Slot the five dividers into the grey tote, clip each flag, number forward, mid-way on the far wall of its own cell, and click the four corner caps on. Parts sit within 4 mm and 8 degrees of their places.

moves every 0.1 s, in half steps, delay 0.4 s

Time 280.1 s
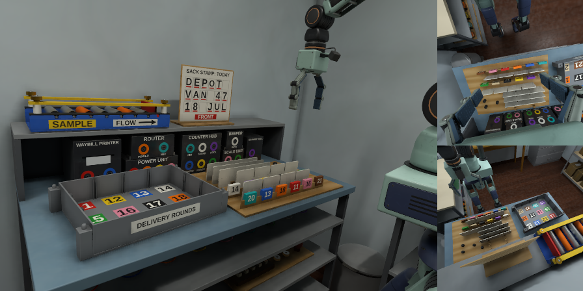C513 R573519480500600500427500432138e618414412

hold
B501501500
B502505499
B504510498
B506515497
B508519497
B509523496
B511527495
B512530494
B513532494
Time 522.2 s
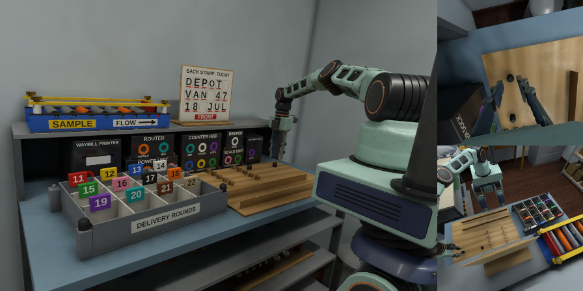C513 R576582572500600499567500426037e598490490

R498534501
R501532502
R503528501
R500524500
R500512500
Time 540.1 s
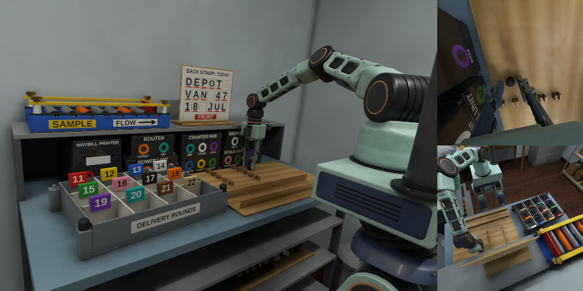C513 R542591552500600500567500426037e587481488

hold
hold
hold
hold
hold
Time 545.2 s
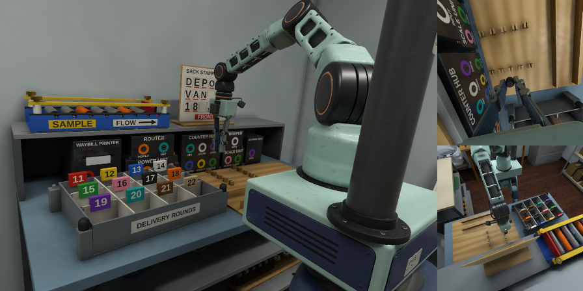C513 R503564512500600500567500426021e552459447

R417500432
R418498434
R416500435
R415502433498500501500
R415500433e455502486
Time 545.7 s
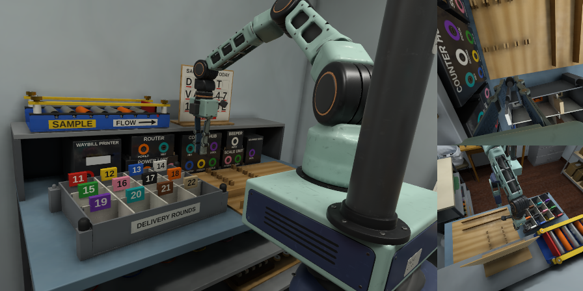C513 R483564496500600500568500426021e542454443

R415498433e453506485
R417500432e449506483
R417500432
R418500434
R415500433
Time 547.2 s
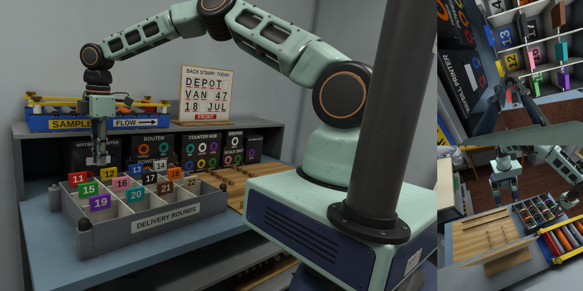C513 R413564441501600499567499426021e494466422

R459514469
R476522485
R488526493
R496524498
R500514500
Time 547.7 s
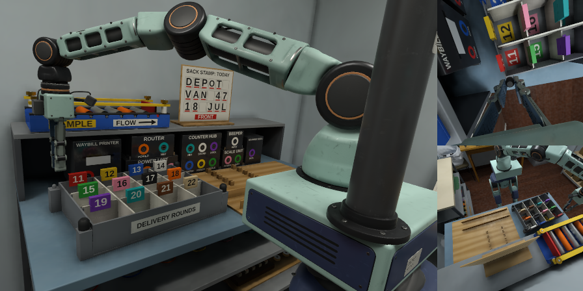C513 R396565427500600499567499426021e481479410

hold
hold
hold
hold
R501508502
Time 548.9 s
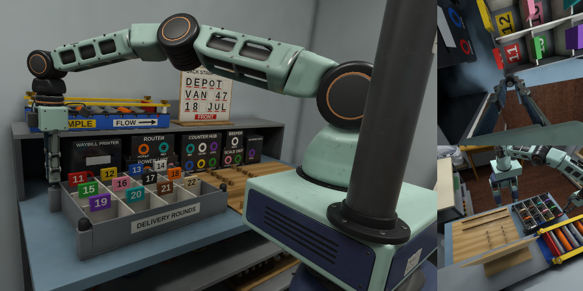C513 R394572426499600499567500426021e479484409

hold
R500504500
R500502500
R500502500
hold
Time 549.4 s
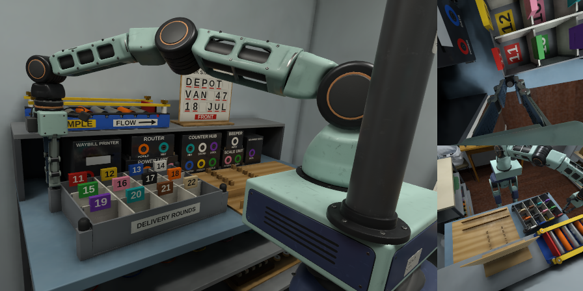C513 R394576426500600500567500426021e478485409

hold
R500500500500500500511
hold
hold
hold
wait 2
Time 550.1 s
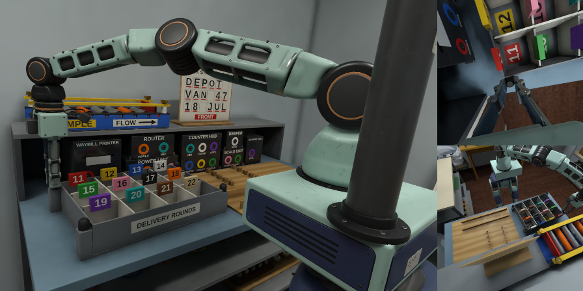C513 R394576426500600500567500426021e478486409

R500498500
R500492500
R500482500
R500476500
R500478500
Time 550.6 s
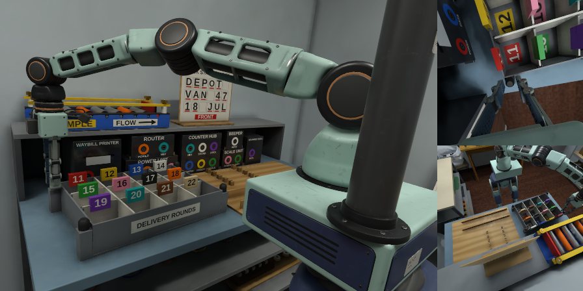C513 R394576426500600500567500426032e478486409

R500486500
hold
hold
R500500500500500500468
hold
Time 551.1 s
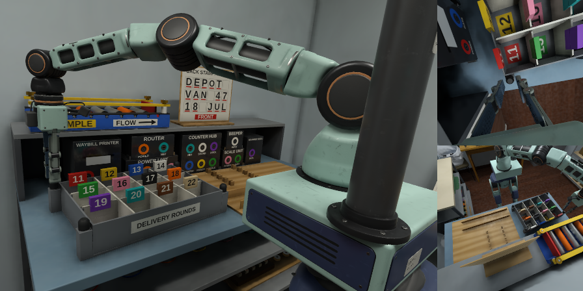C513 R394571426500600500567500426032e479483409

hold
hold
hold
hold
R500502500
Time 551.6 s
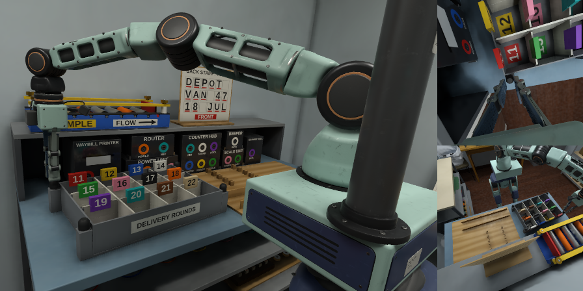C513 R394571426500600500567500426010e479483409

R500508500
R500514500
R500516500
R500514500
R500522500
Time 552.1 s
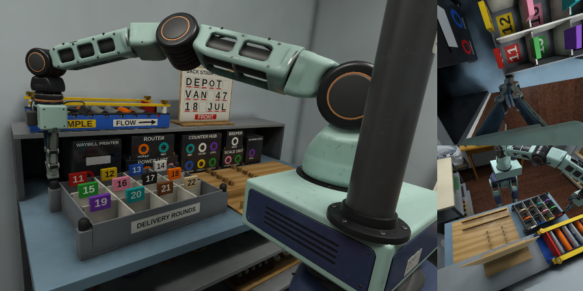C513 R394571426500600500567500426000e479483409

R500528500499500498500
R500534500
R500540500
R500540500
hold
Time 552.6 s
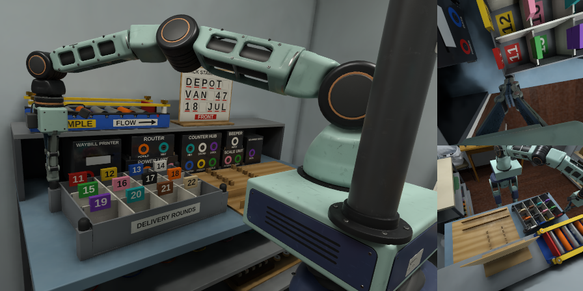C513 R394573426499600500567500426000e478485408

hold
R500522500e504510510
R500506500e505500508
R500498500
R500490500500500500531
hold
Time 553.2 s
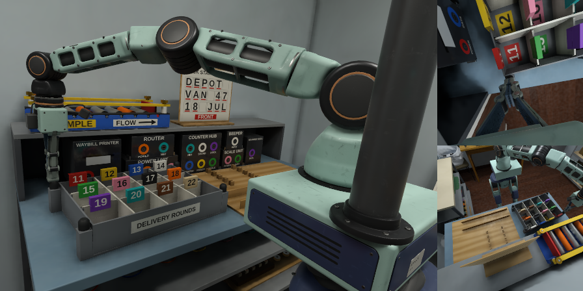C513 R394573426499600500567500426000e478485409

R502494499
hold
hold
hold
R498502501
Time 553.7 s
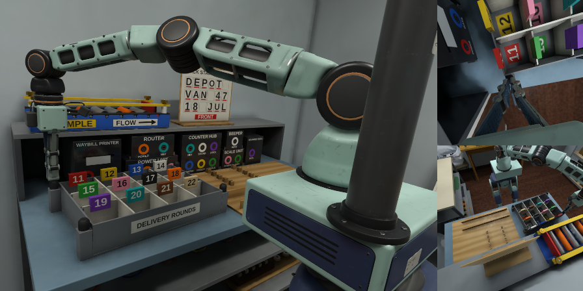C513 R394571426500600500567500426024e479484409

R498508501
R500516500
R500520500
R500520500
R500516500
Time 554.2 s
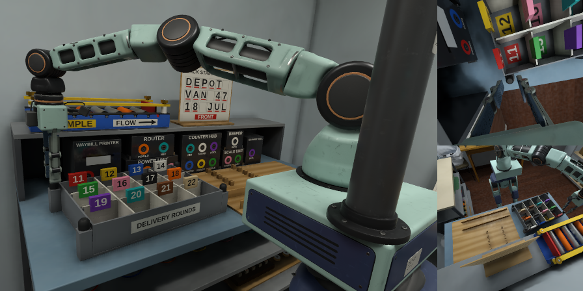C513 R394571426500600500567500426037e479485409

R500510500
hold
hold
R500500500500500500463
hold
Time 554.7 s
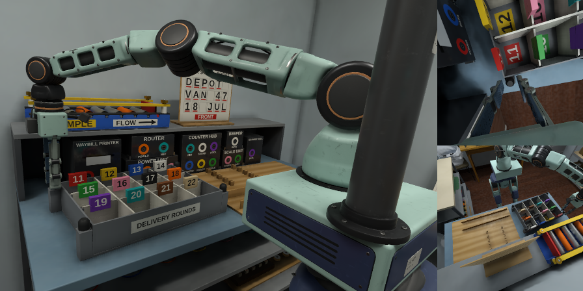C513 R394576426500600500567500426037e478487409

hold
hold
hold
hold
hold
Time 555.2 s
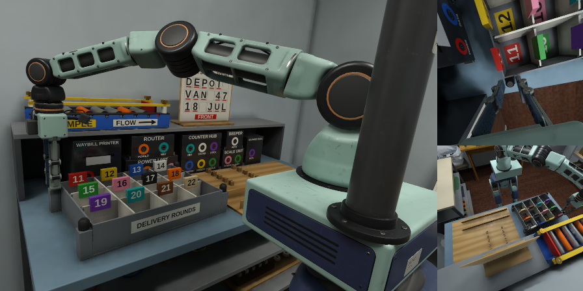C513 R394576426500600500567500426022e478487409

hold
R500498500
R500496500
hold
hold
hold
R500500500
hold
hold
hold
R500500500500500500516
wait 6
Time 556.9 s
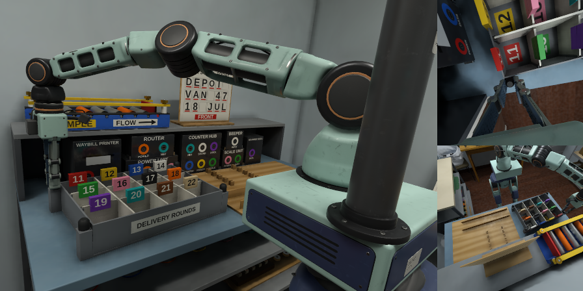C513 R394576426500600500567500426021e478487409

hold
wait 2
R502478499500500500504
R502452499500500500510
R500428500
R500414500500500500520
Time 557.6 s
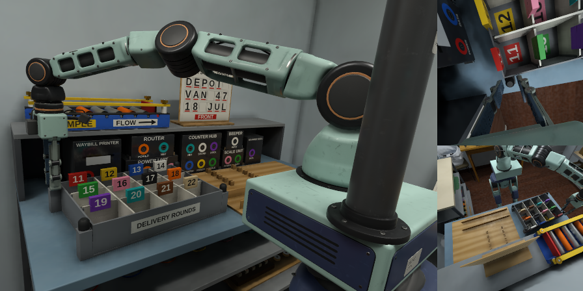C513 R394576426500600500567500426037e478487409

R505402492
R514400481499500498528
R530410462
R546428445500500500520
R557448430
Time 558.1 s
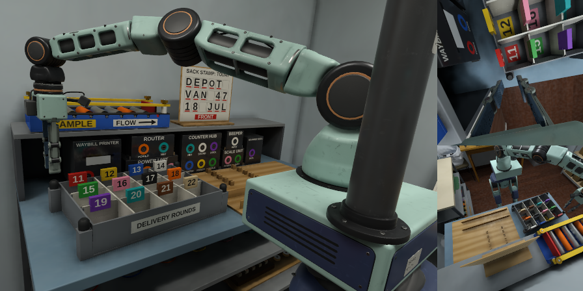C513 R394559426500600500567500426038e481476408

R565468420499500498506e557416497
R567480415
R567482415499500498507
R566482413
R564482419499500498505
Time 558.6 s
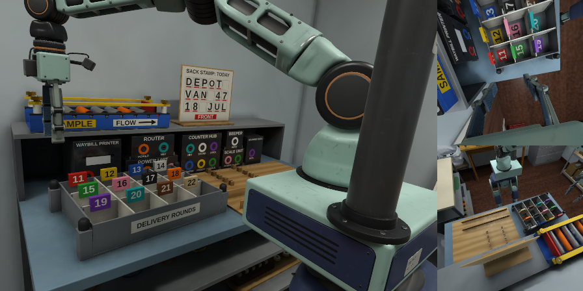C513 R405539412499600500567501426074e494451407

R555484430
R545488440
R531492456
R519496474
R510498489
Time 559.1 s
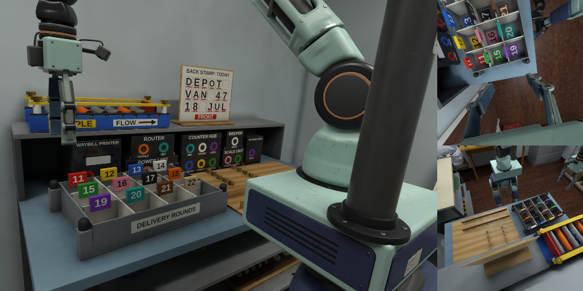C513 R423534389499600500567501426089e507434399

hold
R500500500
hold
hold
hold
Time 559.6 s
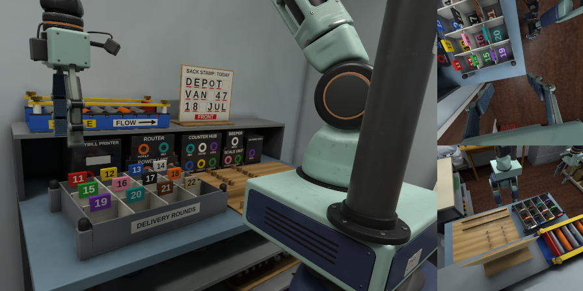C513 R430532380500600500567500426089e511430397

hold
hold
hold
hold
hold
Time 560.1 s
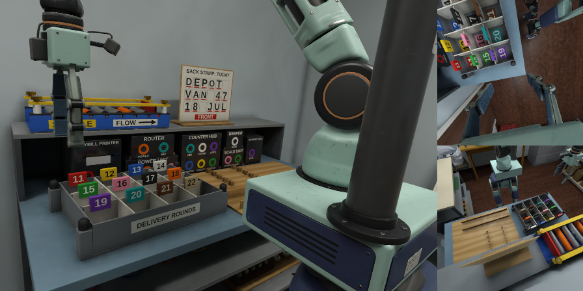C513 R430532380500600500567500426089e511431397

hold
hold
hold
hold
hold
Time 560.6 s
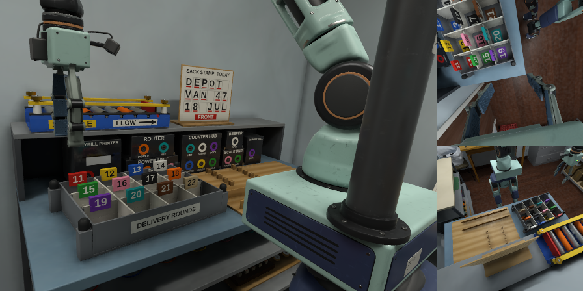C513 R430532380500600500567500426089e511431397

done
